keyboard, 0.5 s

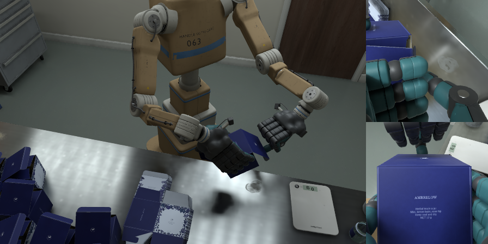R 204 915 734, 73 67 15, 20 0 -98, 116, tips 0 -76 180, 43 66 184, 14 66 184, -14 66 184, -43 66 184. L 350 948 778, -60 75 -30, 70 66 26, 0, tips 0 0 181, 43 -9 145, 14 -9 145, -14 -9 145, -43 -9 145. Camera 1125, 0 72 70, 100 0 0

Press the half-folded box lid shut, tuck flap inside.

R> x15 L> a21 s6 q1 l1
